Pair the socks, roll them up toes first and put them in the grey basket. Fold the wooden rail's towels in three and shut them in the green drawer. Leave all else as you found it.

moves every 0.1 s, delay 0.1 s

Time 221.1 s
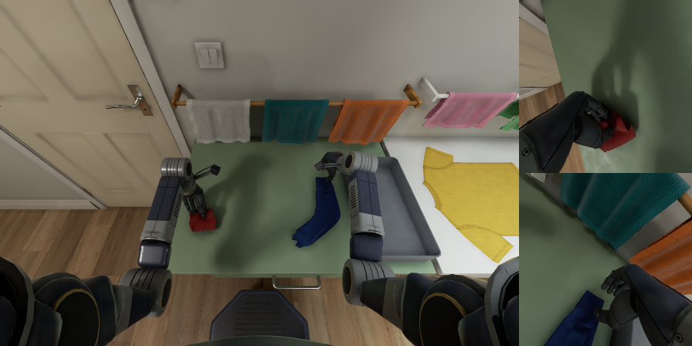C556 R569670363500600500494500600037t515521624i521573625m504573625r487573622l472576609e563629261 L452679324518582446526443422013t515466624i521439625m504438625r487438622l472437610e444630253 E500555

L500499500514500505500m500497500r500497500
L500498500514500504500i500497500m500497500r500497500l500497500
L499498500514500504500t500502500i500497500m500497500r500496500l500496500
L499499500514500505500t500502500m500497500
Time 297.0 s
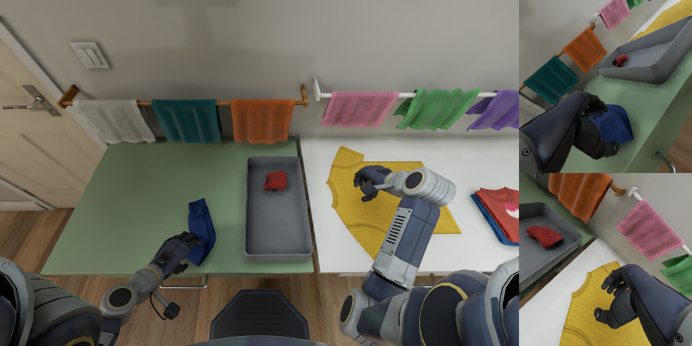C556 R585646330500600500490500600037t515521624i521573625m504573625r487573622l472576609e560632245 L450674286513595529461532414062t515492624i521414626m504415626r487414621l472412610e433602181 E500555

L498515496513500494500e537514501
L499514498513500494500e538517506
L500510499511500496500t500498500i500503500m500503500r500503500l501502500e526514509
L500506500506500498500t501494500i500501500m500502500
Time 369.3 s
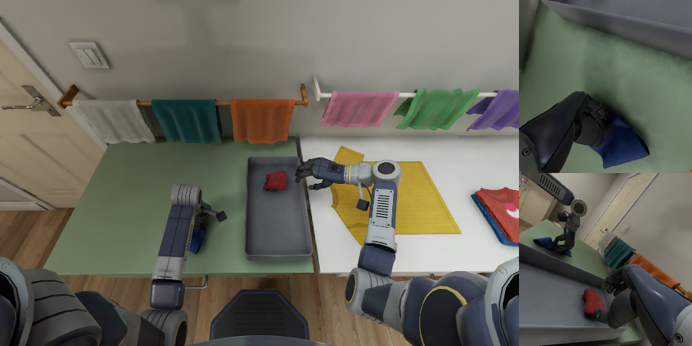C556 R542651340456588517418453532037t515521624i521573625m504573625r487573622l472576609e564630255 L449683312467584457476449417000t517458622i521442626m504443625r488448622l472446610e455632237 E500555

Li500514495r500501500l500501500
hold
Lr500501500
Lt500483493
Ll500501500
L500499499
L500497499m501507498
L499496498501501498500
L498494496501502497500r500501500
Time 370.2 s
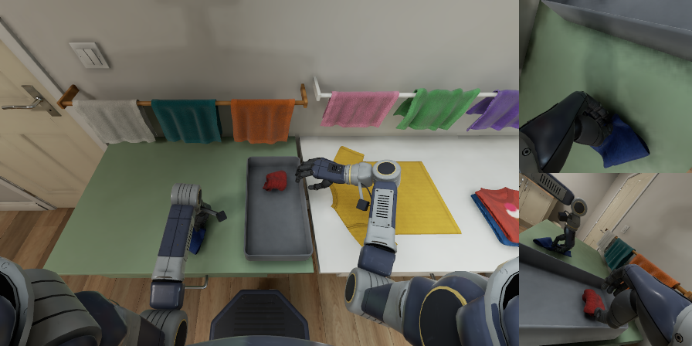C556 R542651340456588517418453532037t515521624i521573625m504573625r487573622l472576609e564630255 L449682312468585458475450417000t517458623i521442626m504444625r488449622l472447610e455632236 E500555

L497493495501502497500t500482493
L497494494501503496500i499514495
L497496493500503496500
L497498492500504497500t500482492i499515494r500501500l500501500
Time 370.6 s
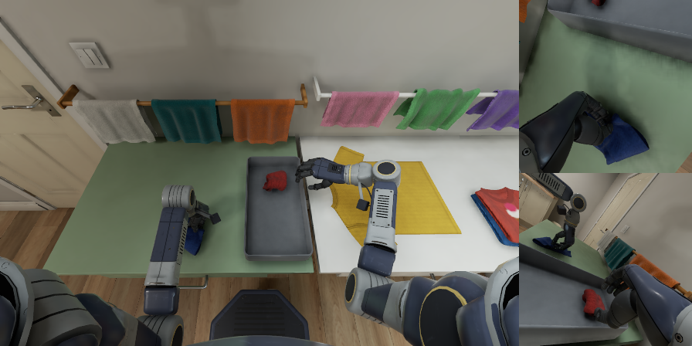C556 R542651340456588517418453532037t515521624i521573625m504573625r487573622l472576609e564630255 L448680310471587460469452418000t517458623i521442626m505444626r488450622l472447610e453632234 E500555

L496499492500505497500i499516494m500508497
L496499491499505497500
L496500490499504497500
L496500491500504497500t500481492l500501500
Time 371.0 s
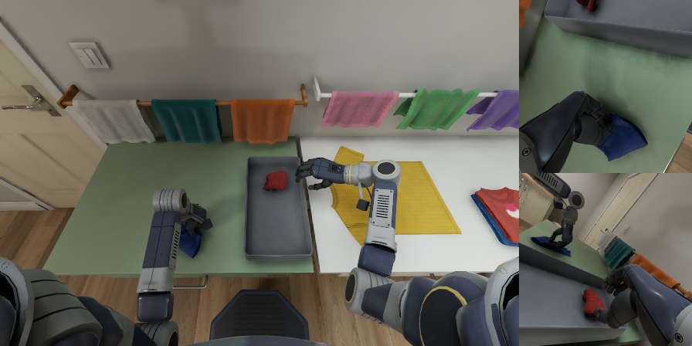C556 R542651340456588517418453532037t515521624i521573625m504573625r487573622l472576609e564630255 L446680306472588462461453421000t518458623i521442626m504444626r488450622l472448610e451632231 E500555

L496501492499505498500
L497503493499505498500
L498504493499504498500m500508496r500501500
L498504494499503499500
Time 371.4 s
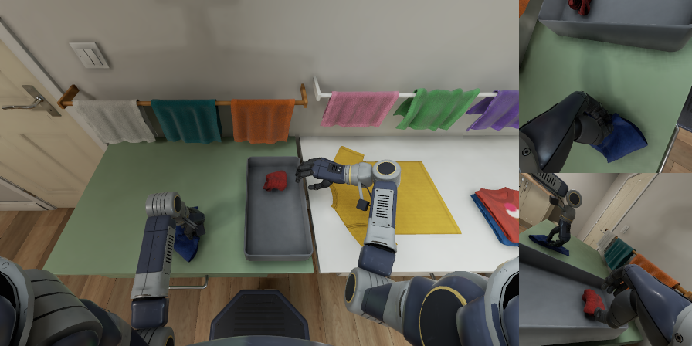C556 R542651340456588517418453532037t515521624i521573625m504573625r487573622l472576609e564630255 L445681304472588463455453424000t518458623i521442626m504444626r488450622l472449610e450632229 E500555

L498504496
L499502498500501500500
hold
hold
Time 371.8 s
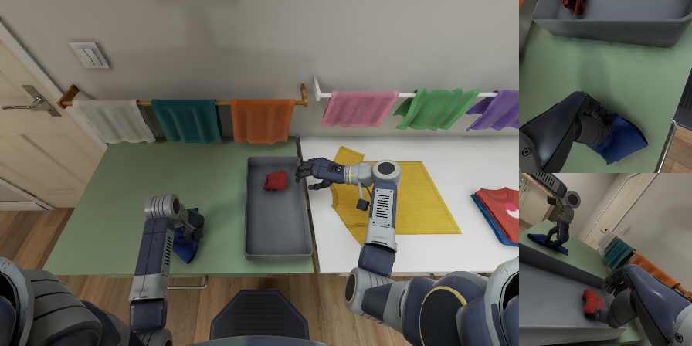C556 R542651340456588517418453532037t515521624i521573625m504573625r487573622l472576609e564630255 L445682302472588463453453426000t518458623i521442626m504444626r488451622l472449610e450632228 E500555

L500499499t500483493i499515495m501507497r500499500
L499499499499499500500t499492497i499509497m501503498r500495500l500496500
L499498498498499500500t498503500i500502498m500499499r500493500l500494500
L499498498498498500500t497507501i500500499m500497499r500493500l500492500
L499498498498498500500t497510501i500496499m500494499r500492500l500491500
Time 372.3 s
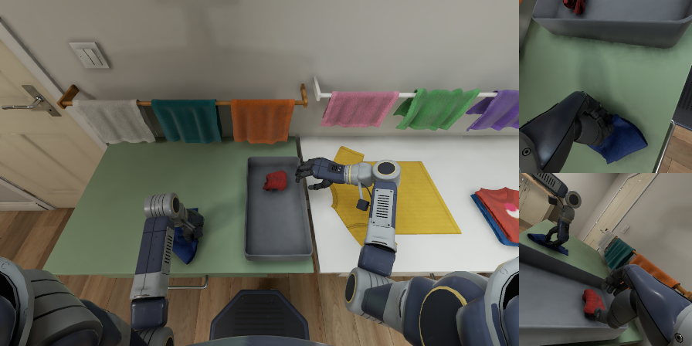C556 R542651340456588517418453532037t515521624i521573625m504573625r487573622l472576609e564630255 L444682302472588461453452426002t517460624i521443626m504443625r488446622l472445609e450632229 E500555

L498498498498498501500t498508501m500496500r500494500
L498497498498498501500t500507500i500494500m500494500r500492500l501493500
L499498497497498500500t500503499m500497500r500495500
L499498497497498500500t500505500i500495500m500495500r500493500l500494500
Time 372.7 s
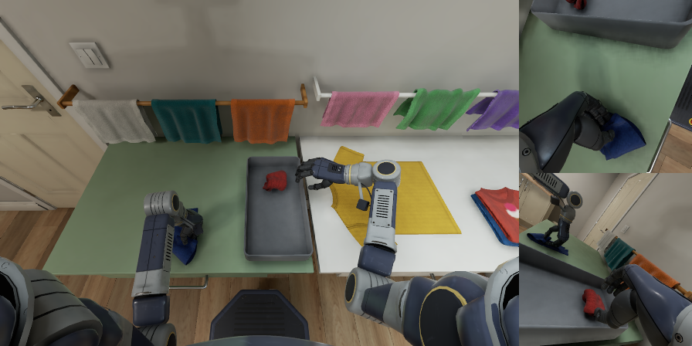C556 R542651340456588517418453532037t515521624i521573625m504573625r487573622l472576609e564630255 L444681301473586457456449426018t515470625i521437625m504437625r488437622l473435610e451632230 E500555

L498498497498498501500t500503500r500496500
L498498497499498500500t500506500i500494500m500494500r500494500l500494500
L499499497500498499500t500503500i500496500m500497500r500497500l500496500
L498499496502499499500t500506500i500494500m500494500r500494500l500494500
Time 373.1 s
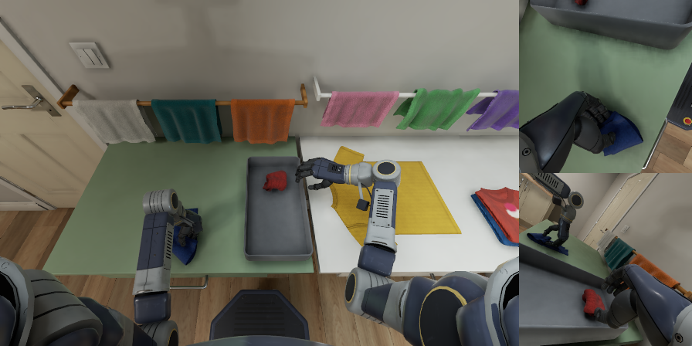C556 R542651340456588517418453532037t515521624i521573625m504573625r487573622l472576609e564630255 L443680300475585453459447426030t515475624i521431625m504431625r488430622l473428610e452632231 E500555

L498498496503499498500i500497500m500496500r500496500
L498498496504499498500t500507500i500494500m500494500r500494500l500494500
L498498495504499498500t500504500i500497500m500497500r500497500l500497500
L498498495504500498500t500506500i500494500m500494500r500494500l500494500e490498489
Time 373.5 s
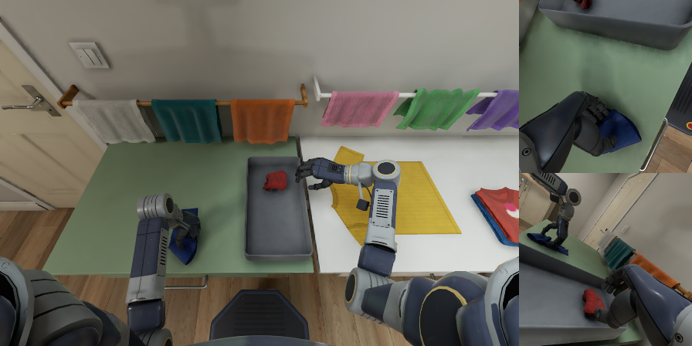C556 R542651340456588517418453532037t515521624i521573625m504573625r487573622l472576609e564630255 L442680299477588458458452423042t514482624i521425625m504425625r488424622l472422610e449632226 E500555

L498499495504500498500t501503500i500497500m500497500r500497500l500497500e489497489
L498499495504499498500t501506500i500494500m500494500r500494500l500494499
L497499495503499498500t500503500i500497500m500497500r500497500l500497499
L497499495503499498500t500507500i500494500m500494500r500493500l501496500
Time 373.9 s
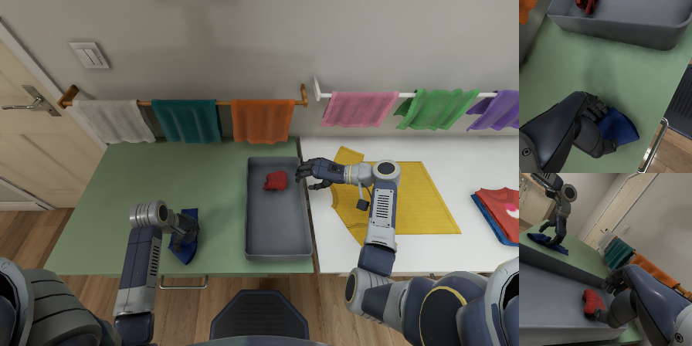C556 R542651340456588517418453532037t515521624i521573625m504573625r487573622l472576609e564630255 L442679297480590462458457420052t515486624i521420625m504420625r488419622l472417609e446631222 E500555

L497499494504499498500t500503500i500497500m500497500r500497500l500497500
L498499494504500498500t500507500i500493500m500494500r500493500l501497500
L498499494504500498500t500503500i500497500m500497500r500497500l500497500
L497500494506499497500t500506500i500494500m500494500r500494500l500494499
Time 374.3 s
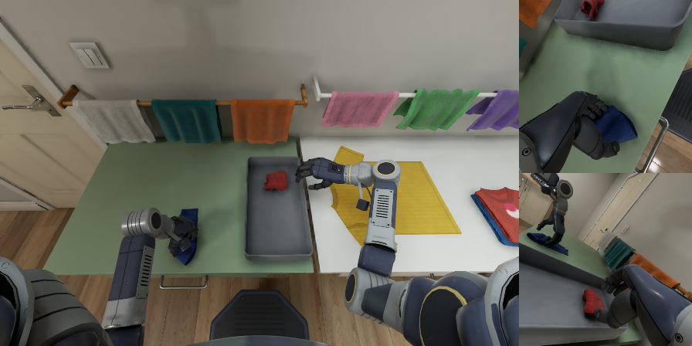C556 R542651340456588517418453532037t515521624i521573625m504573625r487573622l472576609e564630256 L441679295483593468457464417065t515493624i521413625m504413625r488412622l473412609e442628215 E500555

L496501494509499495500t500503500i500497500m500497500r500497500
L496502493512500493500t500505500i500496500m500496500r500496500l500496499
L497503492514500493500i500497500m500497500r500497500
L497503493514500493500
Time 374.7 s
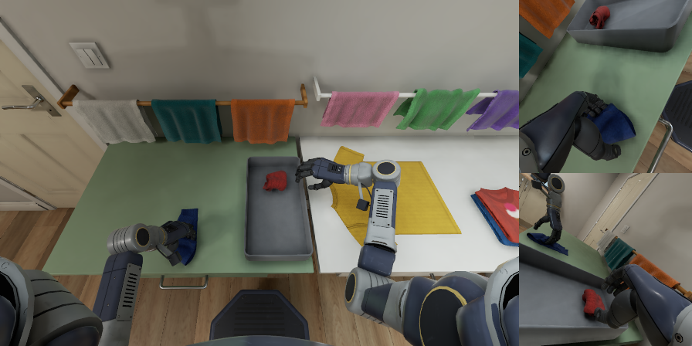C556 R542651340456588517418453532037t515521624i521573625m504573625r487573622l472576609e564630255 L440680294491598482455479413073t515497624i521409625m504409625r487408622l473407608e439625207 E500555

L497503494513500493500
L498502496508500496500
hold
hold
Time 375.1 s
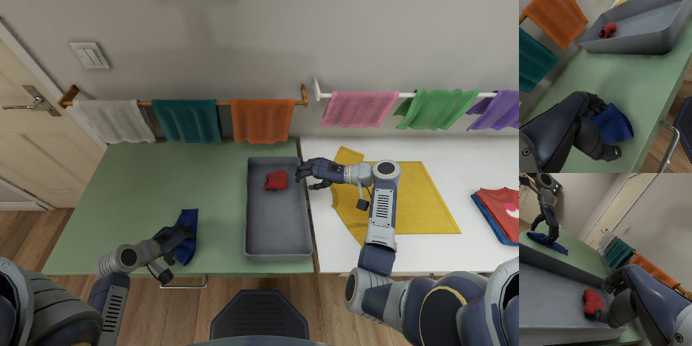C556 R542651340456588517418453532037t515521624i521573625m504573625r487573622l472576609e564630256 L439681293498600497454496411076t515499624i521407625m504407625r487407622l473408608e437619197 E500555

hold
L500501498506500497500t500499500i500501500r500503500l500501500
L499503496512500493500
L498503494513500492500t500494500i500503500m500502500r500506500l500503501
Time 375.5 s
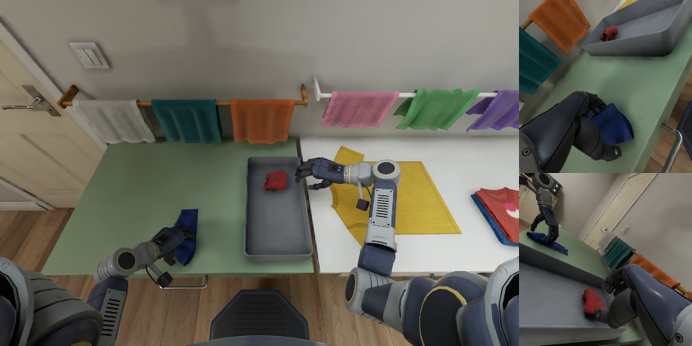C556 R542651340456588517418453532037t515521624i521573625m504573625r487573622l472576609e564630255 L439682292502600503454503411076t515498624i521408625m504407625r487408622l473410609e437618195 E500555

L497502495513500493500t500497500i500504500m500503500r500502500l499498500
L498502497511499495500t500495500m500502500r500504500l499500500e500493491
L499501498509499496500t500489500i500507500m500504500r500504500l499502500
L500500499508500496500t500499500i500501500m500501500
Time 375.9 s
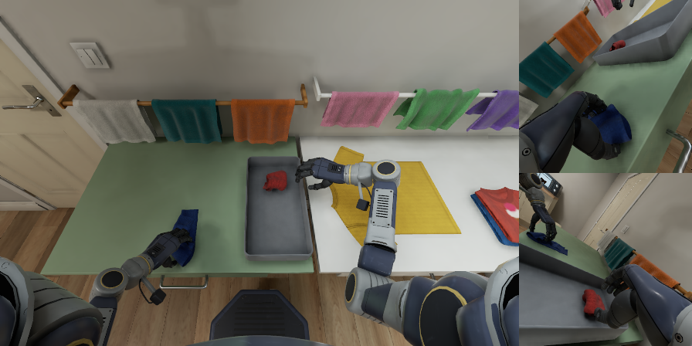C556 R542651340456588517418453532037t515521624i521573625m504573625r487573622l472576609e564630256 L439683292511597521456523413067t515493624i521412625m504410625r488413622l473411609e436613190 E500555

L500500499507501496500t500491500i500506500m500504500r500504500l500504500
L501499499506501497500t501483498i499511499m500507499r500505500l500504500
L500499500505500497500t501477496i499514499m500508499
L501500500505500497500t501480496i500513499m500510499r500506500l500505500
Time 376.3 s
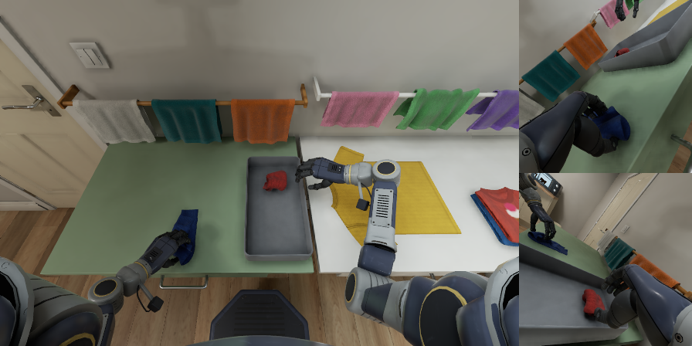C556 R542651340456588517418453532037t515521624i521573625m504573625r487573622l472576609e564630256 L439682292516594530457534416044t516478624i521422625m504416625r488419622l472417610e439614190 E500555

L500500500506500497500i500510499m500509500r500508500l500508500
L501499500506500497500t500497500i500506499m500508500r500509500l500509500
L500499499506500497500t500502501i500503500m500505500r500508500l500508500
L500500499505500497500t500504501m500503500r500506500l500506500
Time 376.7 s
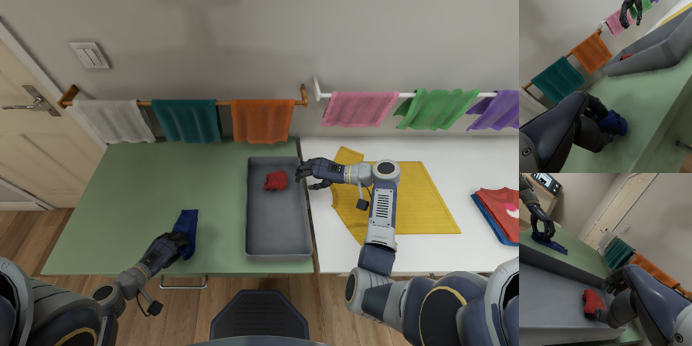C556 R542651340456588517418453532037t515521624i521573625m504573625r487573622l472576609e564630256 L439682293520590540459545420022t516466622i521432624m504427624r488429622l472427610e444616191 E500555

L500501499504500498500t500502501m500502500r500504500
L500501500504500498500t500499500i500502500m500502500r500503500l500503500
L500500500504500498500t500496500i500503500m500503500
L501500500504500498500t501488497i500507498m500505499r500502500
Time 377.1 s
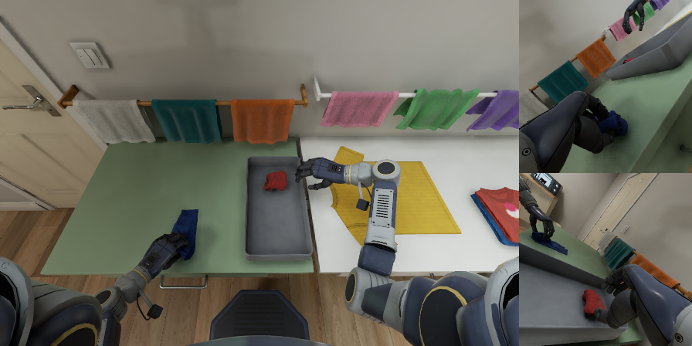C556 R542651340456588517418453532037t515521624i521573625m504573625r487573622l472576609e564630256 L439682293523587544460550423022t516469622i521433625m504429624r488433622l472431610e446617192 E500555

L501501499504500498500t501485496i500510498m500506499r500502500l500502499
L500501499504500498500t501486495i500510497m500505499r500503500l500503499
L500501499504500498500t501488496m500505499r500503500e500502503
L500501499505500497500t501488496i499510497r500503500l500502500
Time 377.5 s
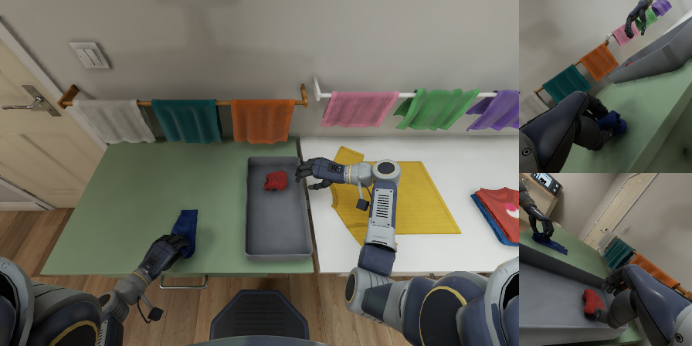C556 R542651340456588517418453532037t515521624i521573625m504573625r487573622l472576609e564630256 L439683293525583550462556426013t516462621i521435625m504433624r488436622l472434609e448618194 E500555

L500501498506500496500i499511497m500505499
L499501498506500497500r500502500l500502500
L499501498506500497500t501488496m501505499
L499501498506500497500i500512497r500502500
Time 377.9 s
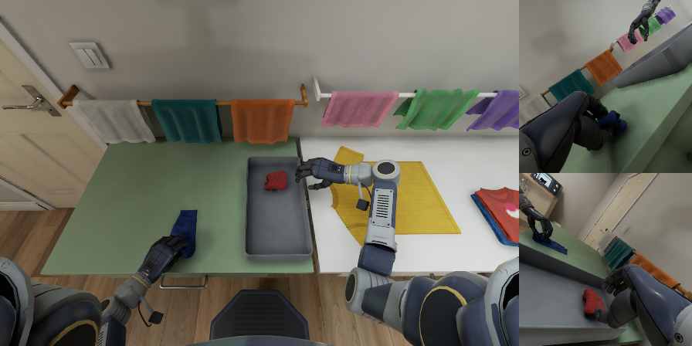C556 R542651340456588517418453532037t515521624i521573625m504573625r487573622l472576609e564630256 L439683293530576558465565432012t516462622i521435625m504434625r488438622l472437609e449620197 E500555

L500501498505500497500t501487495m500505498
L500500499504500498500m500506498l501501500
L500500499503500498500t501486495i499513496r500502499
L500500499502500499500
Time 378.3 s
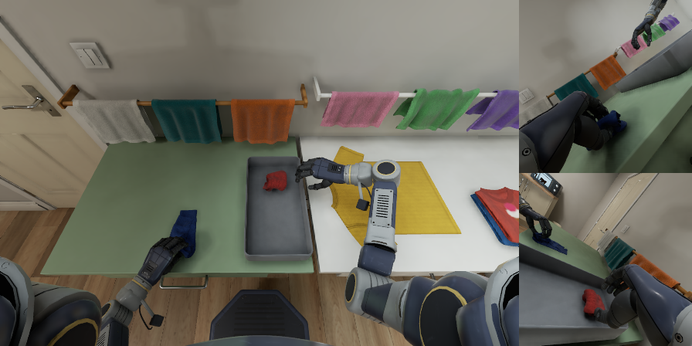C556 R542651340456588517418453532037t515521624i521573625m504573625r487573622l472576609e564630256 L439683293532571562468570437011t516462622i521435625m504435625r487439622l473438609e450622199 E500555

L500500499l500501500
Lm500506498
hold
hold
Lr500502500l500501500
Li500514496
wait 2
Lt501485495
Lm501506498
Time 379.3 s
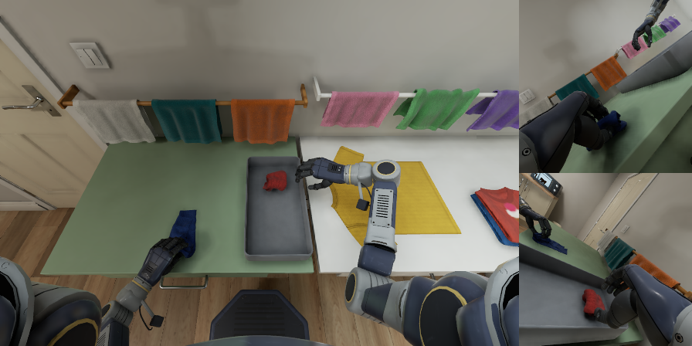C556 R542651340456588517418453532037t515521624i521573625m504573625r487573622l472576609e564630256 L439683293532571563468571437011t517461622i521435626m504436625r487441622l472440609e450622199 E500555

Lt501485494
Lm500507498r500502500l500501500
Li499514496m500507498
Lt501485494
hold
Lt501484494i500515495
hold
L500499499
L500497500497500501500l500501500
L501495500494500503500
L502492501491500505500
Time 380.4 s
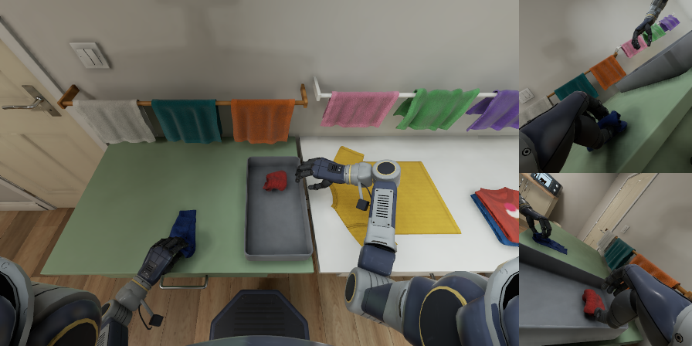C556 R542651340456588517418453532037t515521624i521573625m504573625r487573622l472576609e564630256 L439683293532573560467568435011t517462623i521436626m504436625r487441622l472441609e450621198 E500555

L502491502489500506500
L502490502488500507500r500502499e486487484
L501489502487500507500t501483493m500507497
L502489503486500507500
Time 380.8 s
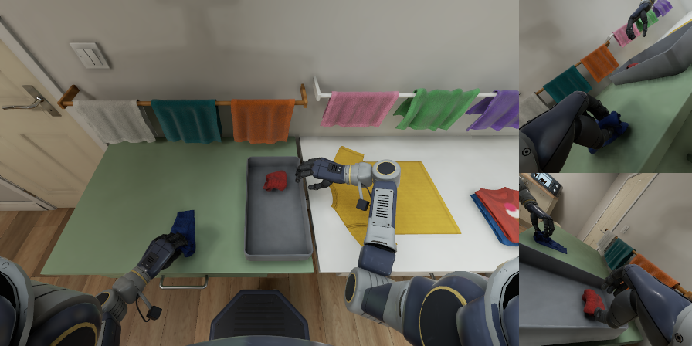C556 R542651340456588517418453532037t515521624i521573625m504573625r487573622l472576609e564630256 L440679294523587544460550423011t517463623i521437626m504437625r487442622l472441609e444615190 E500555

L502490504486499507500
L502491504486499507500t501482493m501506498
L502491505487499507500
L503491506487499507500
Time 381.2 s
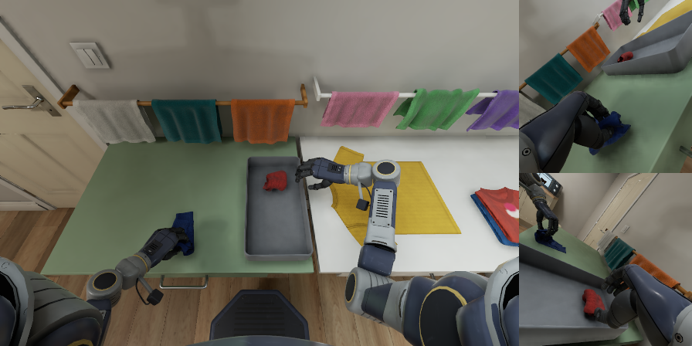C556 R542651340456588517418453532037t515521624i521573625m504573625r487573622l472576609e564630256 L440676295514595526457530415010t517463623i521437625m504437625r487443621l472441609e435612189 E500555

L503491506486499507500i499514496
L502492507486499507500m500506498
L501494507486498507500
L501496506485498507500t501480492r500501500l500501500
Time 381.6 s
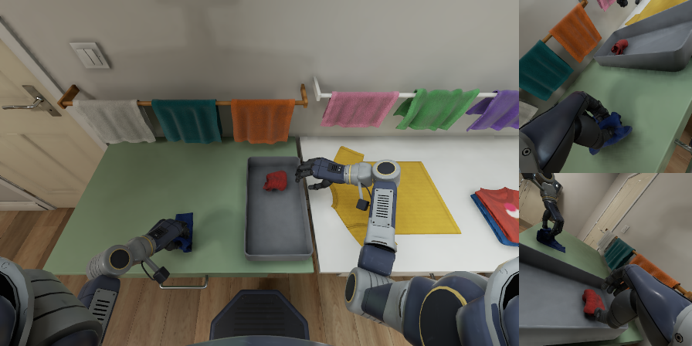C556 R542651340456588517418453532037t515521624i521573625m504573625r487573622l472576609e564630256 L441672298504600506456507410010t517464624i521439626m504438625r487443621l472441609e430615195 E500555

L501498506485498507500m500506498
L501499508486496507500
L501500508486495507500
L502500508486495506500r500501500
